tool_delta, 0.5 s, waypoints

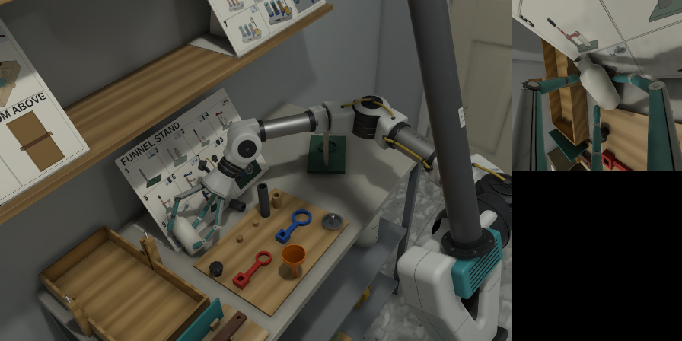R -274 864 806, -62 71 -34, 74 67 6, 79, tips 0 -46 200, 39 23 200, -40 23 200. Base. Camera 925, -6 64 77, 99 10 0

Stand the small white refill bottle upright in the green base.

R501500501500500500495t500503500i499499500m502499500 B500500500
